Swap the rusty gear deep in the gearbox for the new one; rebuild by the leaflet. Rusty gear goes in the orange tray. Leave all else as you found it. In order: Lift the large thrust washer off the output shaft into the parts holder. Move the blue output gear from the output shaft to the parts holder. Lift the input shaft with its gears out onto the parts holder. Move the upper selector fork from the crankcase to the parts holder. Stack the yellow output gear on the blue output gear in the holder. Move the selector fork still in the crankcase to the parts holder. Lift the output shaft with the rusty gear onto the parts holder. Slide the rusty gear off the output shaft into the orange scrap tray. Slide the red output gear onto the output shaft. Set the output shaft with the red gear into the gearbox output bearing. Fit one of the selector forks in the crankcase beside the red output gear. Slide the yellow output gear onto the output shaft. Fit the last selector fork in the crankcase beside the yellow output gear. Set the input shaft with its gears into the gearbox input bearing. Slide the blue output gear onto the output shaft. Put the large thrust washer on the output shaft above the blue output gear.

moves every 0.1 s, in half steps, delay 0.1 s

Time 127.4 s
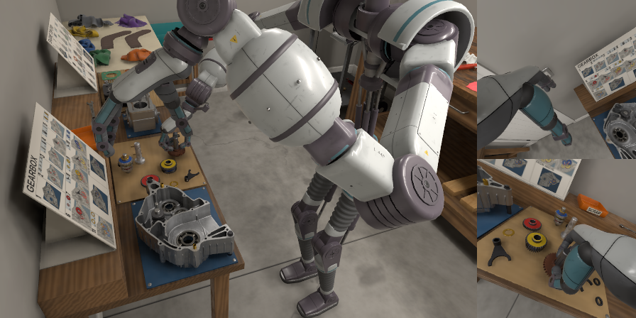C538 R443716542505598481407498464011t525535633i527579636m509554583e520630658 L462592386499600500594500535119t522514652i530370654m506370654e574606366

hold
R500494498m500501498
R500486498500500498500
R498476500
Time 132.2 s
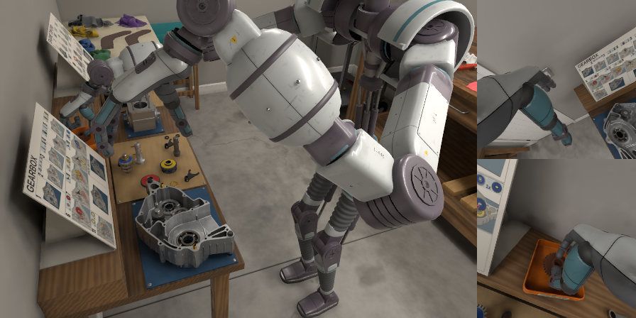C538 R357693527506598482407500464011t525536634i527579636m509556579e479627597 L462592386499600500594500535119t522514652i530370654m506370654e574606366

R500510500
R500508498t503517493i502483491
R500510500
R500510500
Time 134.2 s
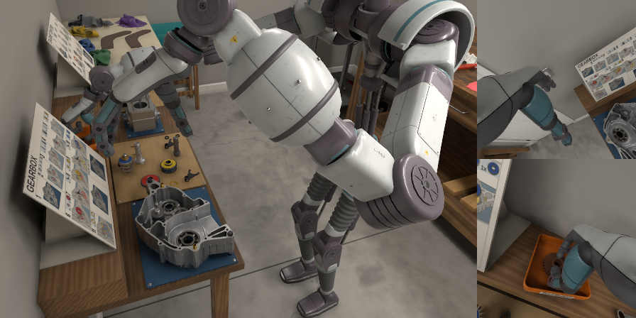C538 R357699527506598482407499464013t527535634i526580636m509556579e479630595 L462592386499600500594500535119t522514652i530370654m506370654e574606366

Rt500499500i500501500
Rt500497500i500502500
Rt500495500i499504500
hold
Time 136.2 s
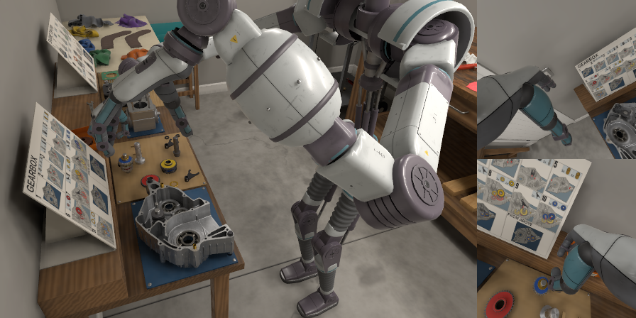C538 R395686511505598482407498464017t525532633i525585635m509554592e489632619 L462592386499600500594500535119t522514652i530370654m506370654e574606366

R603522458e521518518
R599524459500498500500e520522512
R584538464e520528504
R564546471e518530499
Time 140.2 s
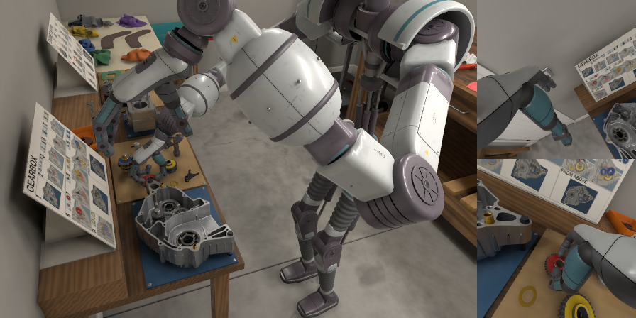C538 R425721498506598481407499464016t524532633i525584635m509554592e502651619 L462592386499600500594500535119t522514652i530370654m506370654e574606366

Rt500499500i501490500
Rt500500499i500498499
Rt501507497i501493496m500500497
Rt502516494i502489493m500499496
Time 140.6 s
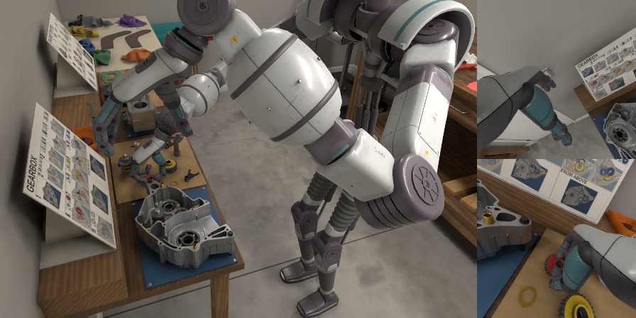C538 R425721498506598482407499464011t524534633i526578635m509554592e502651619 L462592386499600500594500535119t522514652i530370654m506370654e574606366

Rt502516494i503486493m500500496
Rt502517494i503485493m500500496
Rt501512496i502489495m500500496
Rt501508497i501492497m500500496
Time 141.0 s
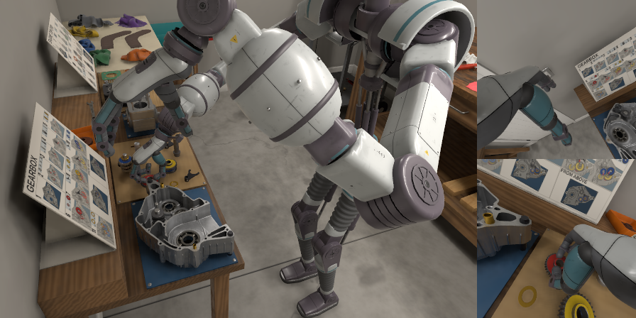C538 R425721498506598482407499464011t524535633i527579636m509554587e502651619 L462592386499600500594500535119t522514652i530370654m506370654e574606366

Rm500500496
Rm500500496
Rm500500496
hold
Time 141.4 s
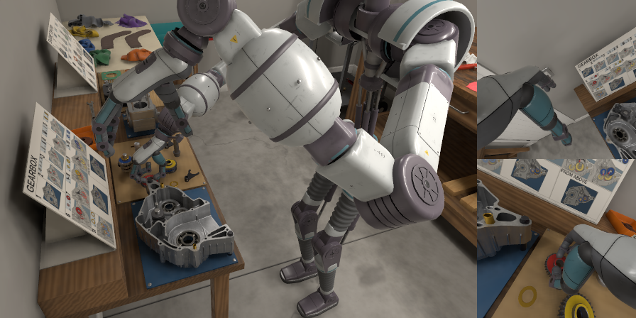C538 R425721498506598482407499464011t524535633i527579636m509554581e502651619 L462592386499600500594500535119t522514652i530370654m506370654e574606366

Rm500501498
R500494500
R500486500
R498472500
R498460500t501510496i501490495m500501500
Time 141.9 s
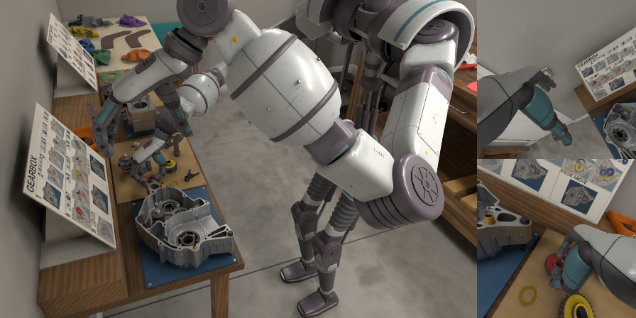C538 R425720498506598482407499464011t524535633i527579636m509555579e502651619 L462592386499600500594500535119t522514652i530370654m506370654e574606366

R500444500t502512495i502489494
R500432500t502514495i502487494
R502418502t502515494i503486493e483466515
R504416511t502517493i503484492e486462522
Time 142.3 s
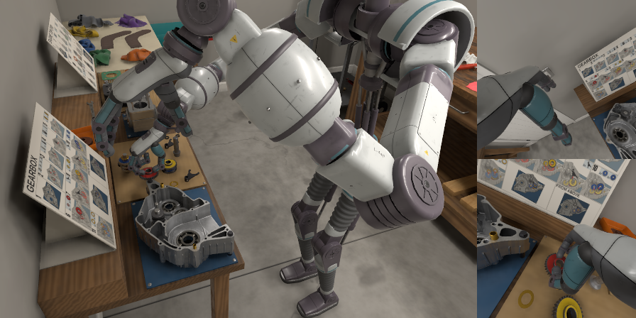C538 R425707498505598481407498464011t524535634i526579636m509556579e499646622 L462592386499600500594500535119t522514652i530370654m506370654e574606366

R508424534t502518492i503483491e496460542
R518440560t502519492i502482491e511458563
R523464587
R526480602
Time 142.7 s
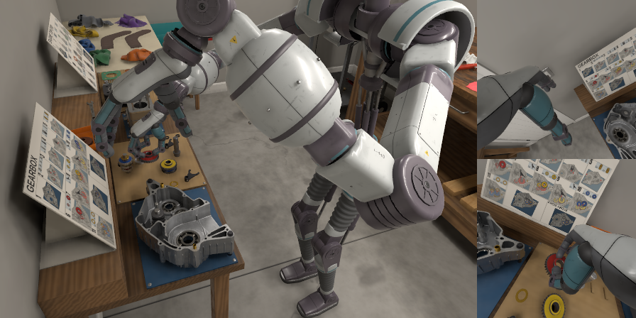C538 R427694505505598482407498464011t524536634i526578636m509556579e500639629 L462592386500600501594500535119t522514652i530370654m506370654e574606366

R529492609
R529494609
R527492607500498498500
R527496607
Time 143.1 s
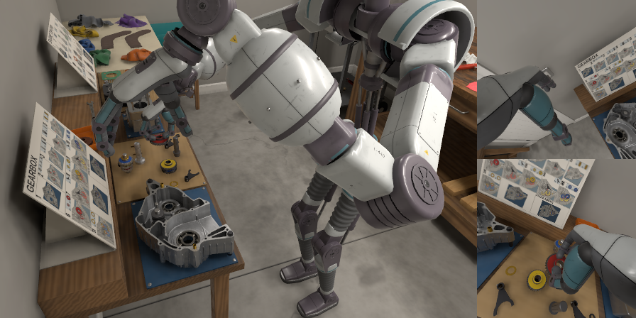C538 R433691530505598481407498464010t524536634i526578636m509556579e512626653 L462592386499600500594500535119t522514652i530370654m506370654e574606366

R525500598e544430571
R521506585
R514518555
R505528527
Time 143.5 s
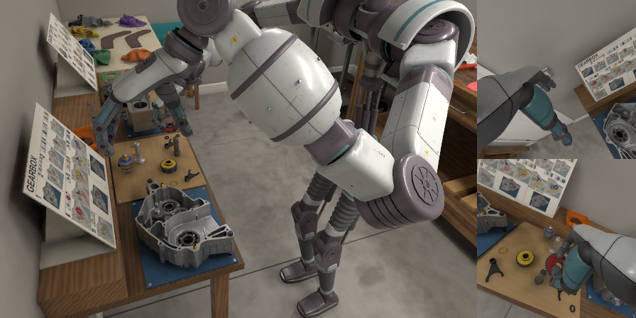C538 R439692549506598482407499463010t524536634i526578636m509556579e520615665 L462592386499600500594500535119t522514652i530370654m506370654e574606366

R501522506
hold
R500498500
R502498500
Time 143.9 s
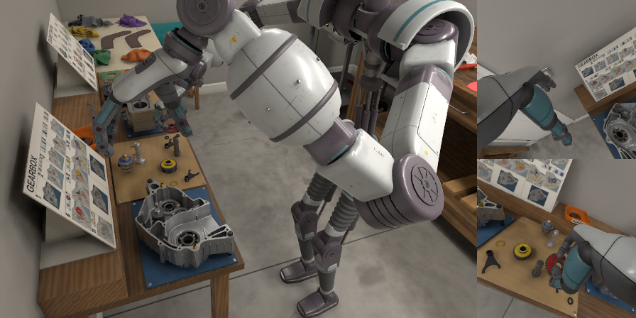C538 R439696551506598482407499463010t524536634i526578636m509556579e521615665 L462592386499600500594500535119t522514652i530370654m506370654e574606366

hold
hold
R500498498502500498500
R503498494
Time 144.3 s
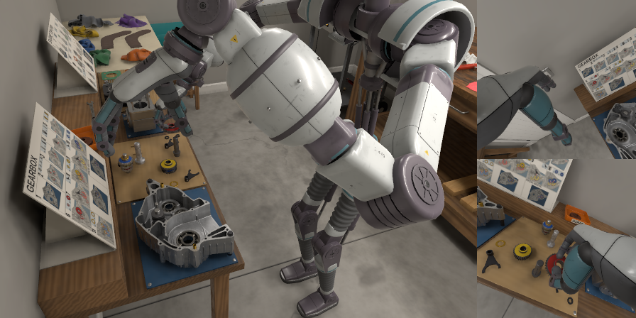C538 R439696551506598482407499463010t524536634i526578636m509556579e521615665 L462592386499600500594500535119t522514652i530370654m506370654e574606366

R504498491
R506498489502500498500
R506498491
R504498491502500498500
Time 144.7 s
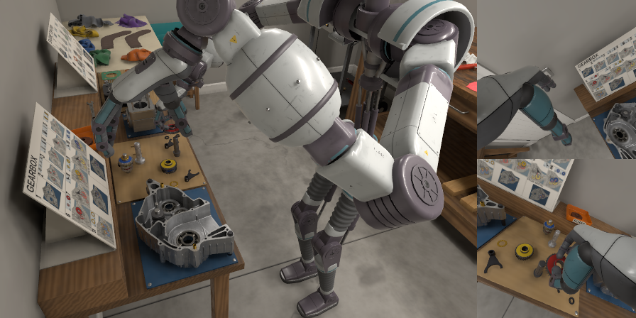C538 R440696549508598483407501463010t524536634i526578636m509556579e520617664 L462592386499600500594500535119t522514652i530370654m506370654e574606366

R504500491
R504500489502500498500
R506500489
R506500489502500498500
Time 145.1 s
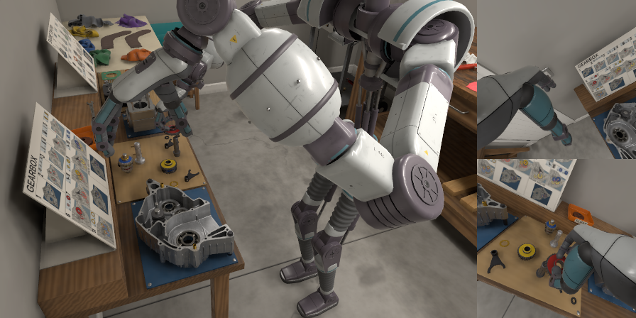C538 R441696547509598484407502463010t524536634i526578636m509556579e519618663 L462592386499600500594500535119t522514652i530370654m506370654e574606366

R506500491
R506500491502500498500
R506500491
R504500489502500498500
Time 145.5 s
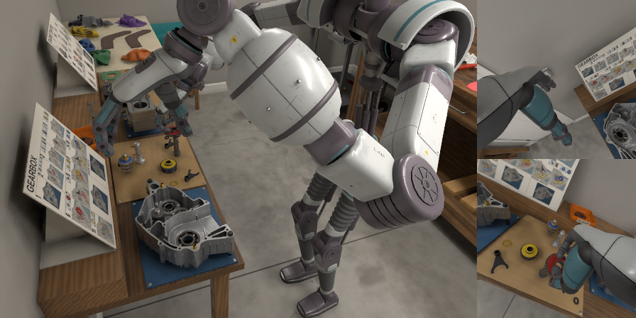C538 R442696545509599486407504463010t524536634i526578636m509556579e518620661 L462592386499600500594500535119t522514652i530370654m506370654e574606366

R504500489
R506500489502500498500
R506500491
R504498491502500498500
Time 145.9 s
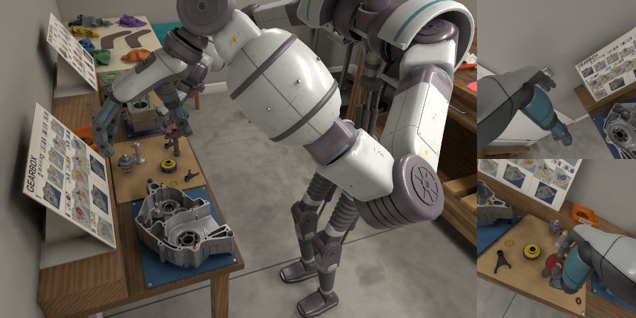C538 R443697543511599487407505464010t524536634i526578636m509556579e516622659 L462592386499600500594500535119t522514652i530370654m506370654e574606366

R504500491
R506500489502500498500
R506504491
R501506494500500498500
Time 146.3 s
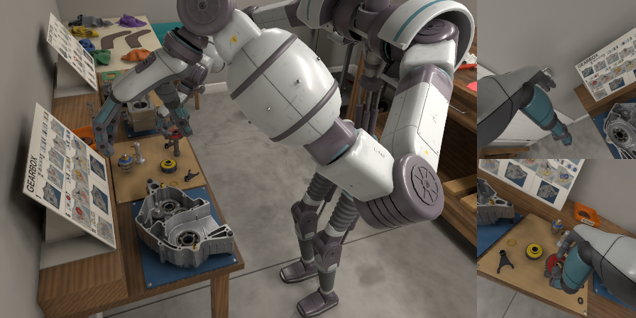C538 R444697541512599489407507464010t524536634i526578636m509556579e515623658 L462592386499600500594500535119t522514652i530370654m506370654e574606366

R500508500
R500508502
R500510502
R500512500
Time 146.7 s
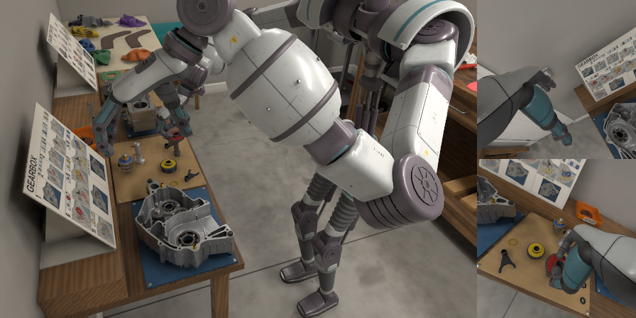C538 R444699540513599489407508464010t524536634i526578636m509556579e515624657 L462592386499600500594500535119t522514652i530370654m506370654e574606366

R500510500
R500510500
R502510500
R502510500
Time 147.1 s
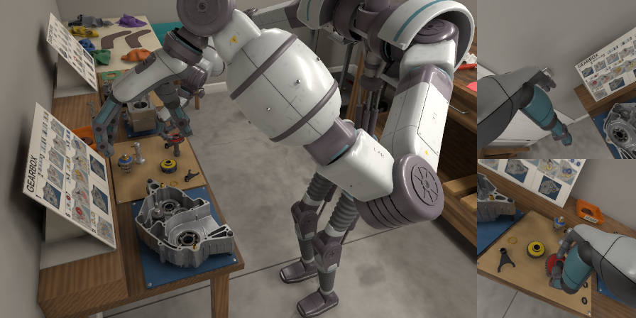C538 R444702540513599489407508464010t524536634i526578636m509556579e516625657 L462592386499600500594500535119t522514652i530370654m506370654e574606366

R500510500
R500510500
R502510500
R502510500
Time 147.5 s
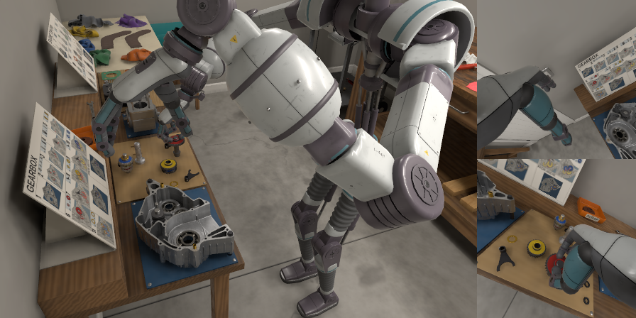C538 R444704540513599489407508464010t524536634i526578636m509556579e516626657 L462592386499600500594500535119t522514652i530370654m506370654e574606366

R500510500
R500510500
R500510500
R500510500
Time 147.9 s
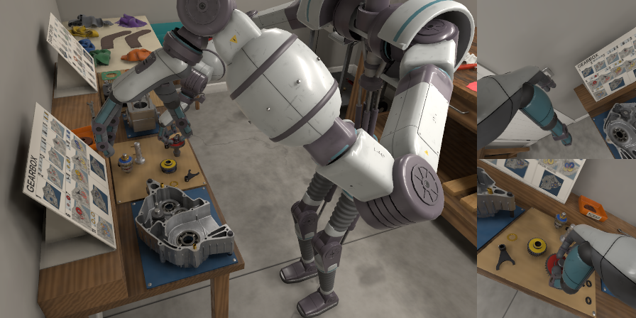C538 R444707540513599489407508464010t524536634i526578636m509556579e516627656 L462592386499600500594500535119t522514652i530370654m506370654e574606366

R500510500
R500510500
R502510500
R502510500
